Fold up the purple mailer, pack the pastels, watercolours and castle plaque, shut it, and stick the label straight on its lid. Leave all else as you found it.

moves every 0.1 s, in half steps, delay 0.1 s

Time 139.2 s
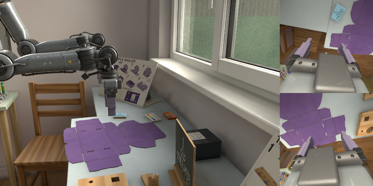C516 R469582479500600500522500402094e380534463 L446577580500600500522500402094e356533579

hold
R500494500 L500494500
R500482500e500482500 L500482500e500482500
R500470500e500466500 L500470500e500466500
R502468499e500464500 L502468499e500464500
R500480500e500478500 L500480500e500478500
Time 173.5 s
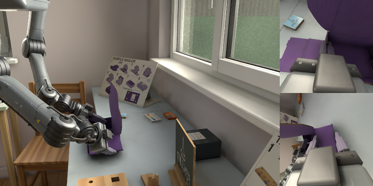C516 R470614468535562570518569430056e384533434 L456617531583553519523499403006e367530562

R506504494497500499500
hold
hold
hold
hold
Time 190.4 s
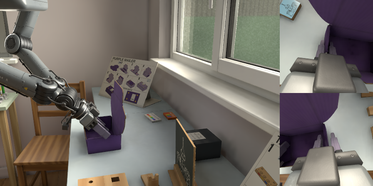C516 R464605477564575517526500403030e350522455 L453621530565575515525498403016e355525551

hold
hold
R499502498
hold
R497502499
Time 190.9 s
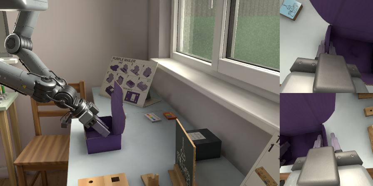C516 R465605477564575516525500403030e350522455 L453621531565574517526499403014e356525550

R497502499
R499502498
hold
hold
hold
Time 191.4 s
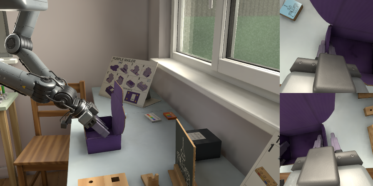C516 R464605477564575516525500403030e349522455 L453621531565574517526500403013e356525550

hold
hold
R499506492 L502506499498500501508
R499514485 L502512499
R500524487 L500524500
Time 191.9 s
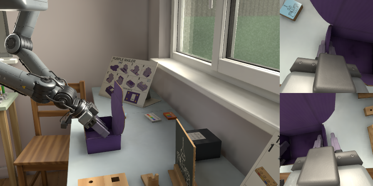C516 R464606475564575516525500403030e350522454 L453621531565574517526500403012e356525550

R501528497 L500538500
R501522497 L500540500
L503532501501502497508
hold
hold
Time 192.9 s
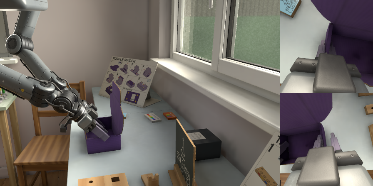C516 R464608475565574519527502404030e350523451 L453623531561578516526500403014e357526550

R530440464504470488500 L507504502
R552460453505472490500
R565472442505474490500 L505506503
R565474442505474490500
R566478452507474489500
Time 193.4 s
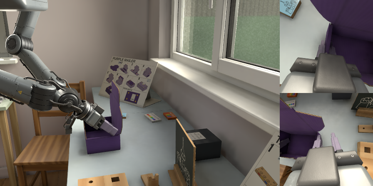C516 R474597465564567537549501413040e357526434 L453623531562577516525500403013e357526550

R569480468507474489500
R569488504505474490500e588514468
R561496537506476492500
R528500545504484494500
R495500529
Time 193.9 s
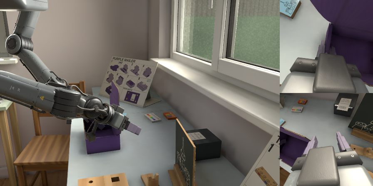C516 R493592463558558557570500428066e381530422 L453623531562576516525500403013e357525550

R475502515500492500500
R477502506500484500500
R475502506500478500500
R470500512500474500500
R464500518500470500500
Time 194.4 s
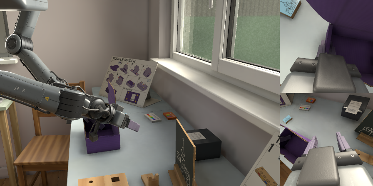C516 R488593466552557563577500437066e381529418 L453623531562576516525500403013e357526550

R464502525500464500500
R469502534500462500500
R477500537500464500500
R482500535500464500500
R486500532501462502500
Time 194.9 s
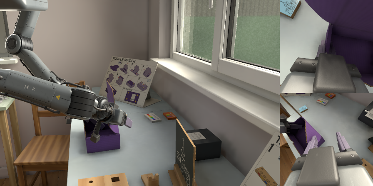C516 R479593473529557576593500464066e390527412 L453623531563576515525499403013e356526550

R491500535499462503500
R494500540500464500460
R498500543500464500460
R498500543500464500460
R501500534500464500500e590476518
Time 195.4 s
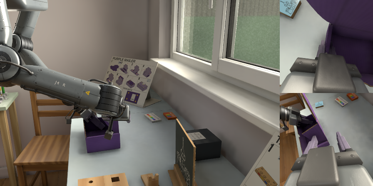C516 R477593483501558582600500499065e410525413 L453623531563576516525499403013e356526550

R501500521500464500460e593466513 L504506501504502492517
R504500511500468500464e584464516
R501500508500476500500e566470516
R500500506500486500500e537482509
L504508499502500493500
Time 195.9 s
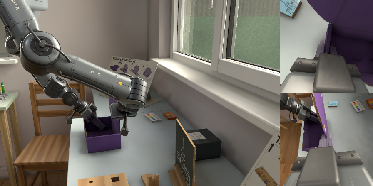C516 R476593488475557578595500531004e434516418 L453623531563576516525500403030e357525550

L502504499
L504502499
hold
L501496497
L497456497
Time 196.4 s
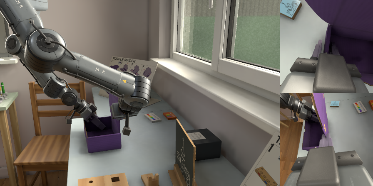C516 R476593488474557578595500532003e434516417 L453622531564575516525500403030e356526550

L491418499
L482420508
L479442518
L484474520
L489502518
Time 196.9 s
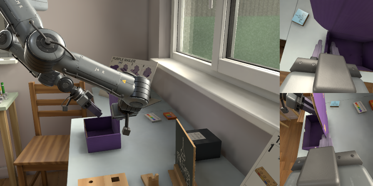C516 R476593489474557578595500531003e434516418 L449606533564575517525500403030e345520553

R502500499 L495522510
L499528503
L500522500
hold
hold
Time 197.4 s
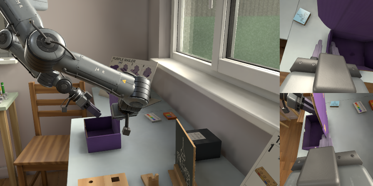C516 R476593488474557578595500531003e434516418 L448608534566574516526499403030e345520554

L499482509501514497500
L498446520503528491536
L510440547502530487500
L519462568500528487500
L527472580500526487500
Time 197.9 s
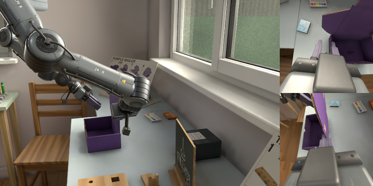C516 R476593488474558578595500531003e434517418 L450598544573568503505498400030e339517574

L529474581501526489500
L534476575501526489500e526478614
L544480563498526488500
L563488530498526488500
L572496495501524489500
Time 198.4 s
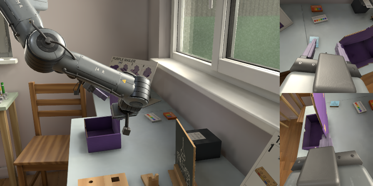C516 R476593489474557578595500531003e434516418 L461593561579560484480499402066e347514601

L546500474500514494500
L509500470499506498500
L483502476500508500500
L480500486500514500500
L482500483500522500500
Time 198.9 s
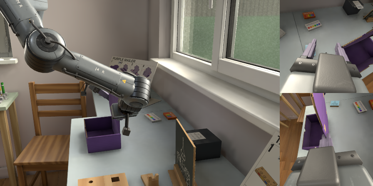C516 R476593488474558578595500531003e434516418 L465593555578557474469500405066e352515603

L479500475500528500500
L478500465500532500500
L477500457500536500500
L488500453500536500500
L500500456500536500500
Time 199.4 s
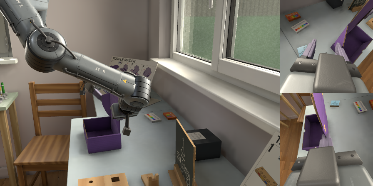C516 R476593488474558577595501532003e434516418 L460593546567557453442500418066e358512612

L502500461500538500500
L503500465500538500500
L507500466500536500500
L513500462500536500460
L516500461498538501460
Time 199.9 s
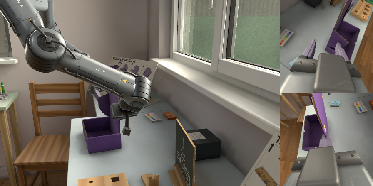C516 R476593488474558577595500532003e434516418 L462593536547557433418501443066e374514617

L517500463500538500460
L516500473500536500500
L511500482500534500500
L507498489500530500460
L506498494500526500463
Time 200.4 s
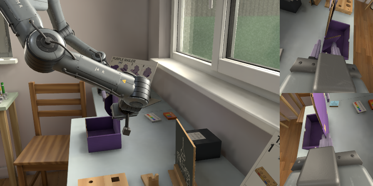C516 R477593488475558578595500530003e434516418 L465593530522557421404500473024e392516617

hold
L501500496500504500500
hold
R501500502500502500539 L499500498500500500538
hold
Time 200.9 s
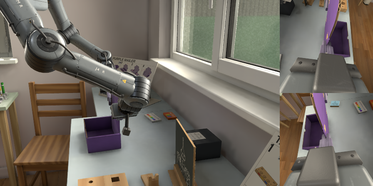C516 R476593488474558578595501531003e434516418 L465593530516557420402500480004e396516617

R501500502 L499500496
hold
hold
R500500500
hold
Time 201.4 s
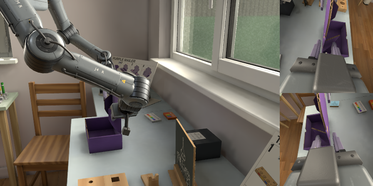C516 R476593488475557578595500531042e433516417 L465592529516557420402500480042e396516617

hold
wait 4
R501498502
hold
hold
hold
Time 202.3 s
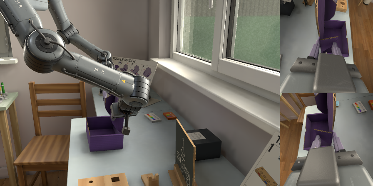C516 R476593489475558578595501531042e433516417 L465593529517557420402500480042e396516617

hold
R501500489e504492488 L495500510
R502500474e508488478 L489500523
R508500455e514480472 L485500543
R514496442500502500518e514474466 L485494556500498500518
R522466453494514502500e485482442 L494468551504486505500
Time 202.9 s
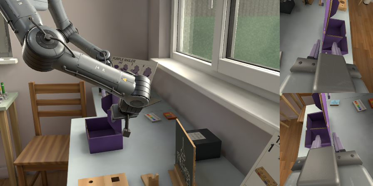C516 R477593483474558578595501531042e435514413 L463592534517557420402500480042e394514620

R521438468489526506500e452486419 L504438537506474511500
R519426475487532506500e448478414 L503426528506468513500
R518428479487532506500e456476431 L505430526506468513500
R511454490493520504500 L506456517504480507500
R503484497 L504484507
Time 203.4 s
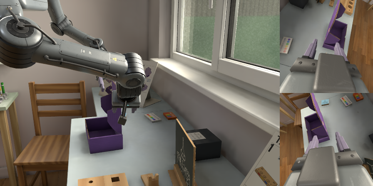C516 R483576473491565576600507507060e425507393 L463576545529564429410493457060e383502631

hold
hold
R501500502
hold
hold
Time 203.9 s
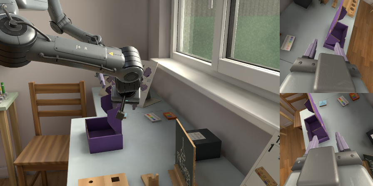C516 R483575473491564576600507506060e425508393 L463576546530564429411493456060e383502631

hold
R500504500 L500504500
R500516500e499516498 L500516500e500516500
R500532500e499534498 L499532498e498534501
R498546501e500544500 L497546499e499544498
R500552500e501544504 L500552500e501546496
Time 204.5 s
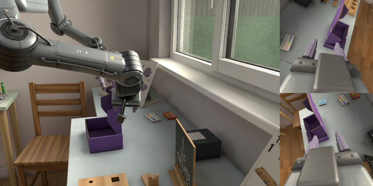C516 R483581473491564576600507506060e425514393 L463581545530564429411493456060e383508631

R500546500e501542502 L502546499e499544498
R500540500e499540498 L500540500e500540500
R499540498e499540498 L498540501e498540501
R500542500e500542500 L500542500e500542500
R500536500e499542498 L500536500e501538502
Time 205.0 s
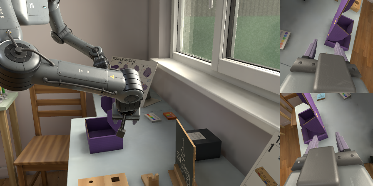C516 R483593473491564576600507506060e425525394 L463593546530564429411493456060e383520630

R500522500e498532494 L500522500e500528506
R500506500
hold
hold
hold
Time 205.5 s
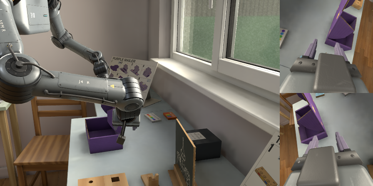C516 R483597473491564576600507506060e425529393 L463597545530564429411493456060e383524631

hold
L537508515509500503512
L573514528519502506500
L591514533522502508500
L587516534522502508500
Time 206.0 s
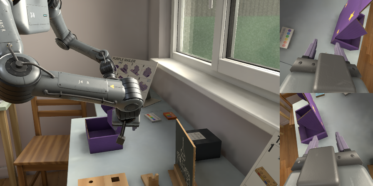C516 R483597473491564576600507506060e425529393 L475600550527572436410494456060e394527629

L581518534523502507500
L584516535523502507500
L585516535522502508500
L587516534522502508500
L585518533523502507500
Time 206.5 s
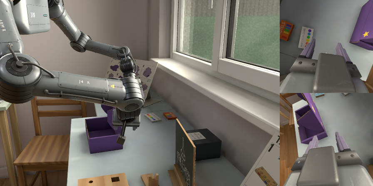C516 R483597473491564576600507506060e425529393 L498604560520585452410497457072e418528620

L580522532523500507500
L571534529523500507500
L556542523521502506500
L532530513514502504500
hold
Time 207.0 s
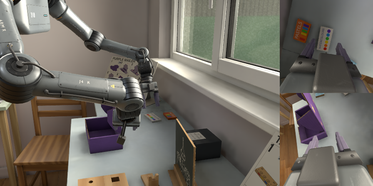C516 R483597473491564576600507506060e425529393 L515612567514594468409500458072e437525607

hold
hold
L502528493500504500497
L502556489500508500500
L503558484
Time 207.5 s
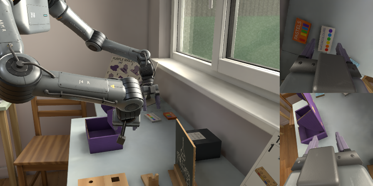C516 R483597473491564576600507506060e425529393 L515619566513594468408499461070e439526604

L504546486500502500497
L504528492
L503512497502500499497
L502504499
L500502500500500500497
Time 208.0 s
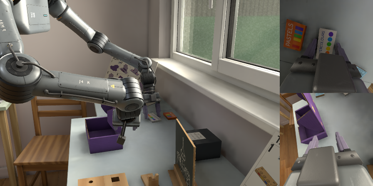C516 R483597473491564576600507506060e425529393 L516625564513594469408500462064e442527598

hold
L500500500500500500497
hold
L500500500500498500497
hold
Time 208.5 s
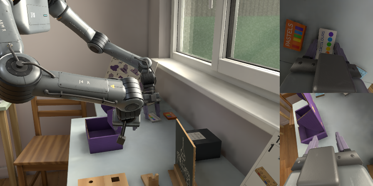C516 R483597473491564576600507506060e425529393 L516626564513594469408500461055e442527598

L500500500500500500497
hold
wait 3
L500476500
L498448501
L492426503500498500500
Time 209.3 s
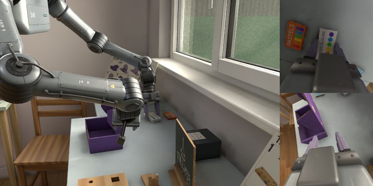C516 R483597473491564576600507506060e425529393 L516620564513594469408500461055e440527601

L487418500500496500500
L489446498
L495482497
L499498498
hold
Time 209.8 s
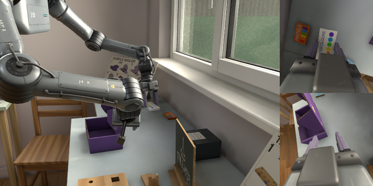C516 R483597473491564576600507506060e425529393 L514609563514594469408500460055e437525608

hold
hold
L460488493500496500500
L418478488500494500500
L395484489500494500500
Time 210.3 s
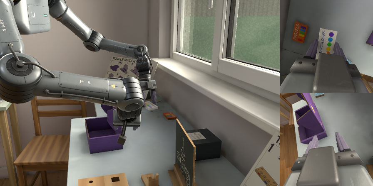C516 R483597473491564576600507506060e425529393 L505606562514594469409500458055e430527613

L398490486498494501500
L401492483498494501500
L402492484500494500500
L398492486500494500500
L398492486498494501500
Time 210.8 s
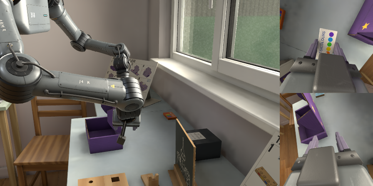C516 R483597473491564576600507506060e425529393 L477604558516594470412500452055e409527625

L400492485498494501500
L400492485500496500500
L398492486500496500500
L400492485500494500500
L400492485500494500500
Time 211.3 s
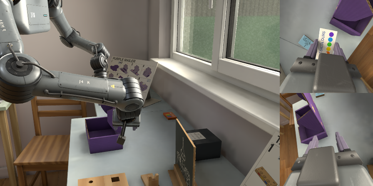C516 R483597473491564576600507506060e425529393 L452602554518594471415500448055e395522632

L404492478498494501500
L418492458498494501500
L442494433500494500500
L479496412500494500500
L509498402500494500500
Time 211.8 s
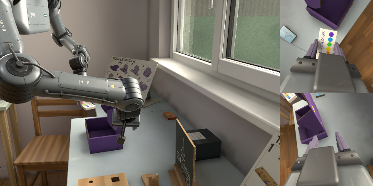C516 R483597473491564576600507506060e425529393 L432600539520594472418500442055e382526630

L523498399500494500500
L526498401500494500500
L531498403
L538500407
L555504420
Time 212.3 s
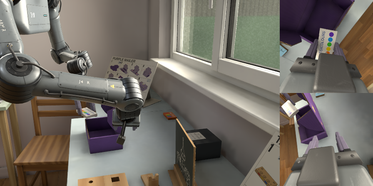C516 R483597473491564576600507506060e425529393 L440599513521594473421500439055e389547602

L570510438
L572534463
L561562481
L537584498
L516592503
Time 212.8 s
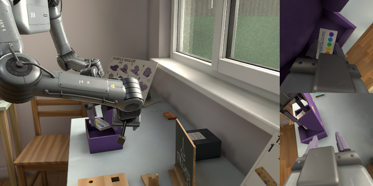C516 R483597473491564576600507506060e425529393 L456609503521594473421500439055e400550591

L504574505
L499548504
L499526503
L499514503500500500515
L501506502
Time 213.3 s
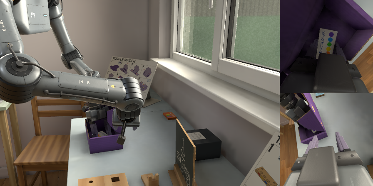C516 R483597473491564576600507506060e425529393 L457624503521594473421500439055e405548594

hold
hold
hold
L498500501
hold
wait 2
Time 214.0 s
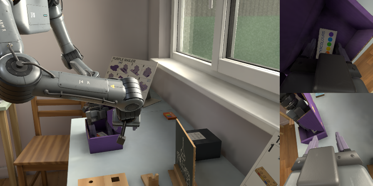C516 R483597473491564576600507506060e425529393 L457624503521594473421500439070e405548594

L500462500
L497422499500500500525
L489404499e475506494
L473404503e461512484
L447428518e446508501
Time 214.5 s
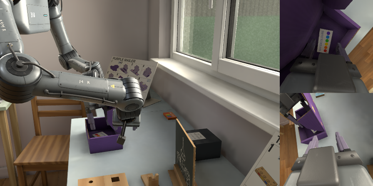C516 R483597473491564576600507506060e425529393 L454605503521594473420500439085e400550592

L424460538500498500500
L428482569500492500500
L446492592501484502500
L464498601501480502500
L472500600500478500500
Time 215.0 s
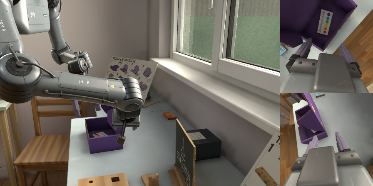C516 R483597473491564576600507506060e425529393 L438600522523594475427500431094e386540613

L474500604500476500500e482410609
L478500604500476500500
L502502601500476500500
L528504590500476500500
L565506562499478498500
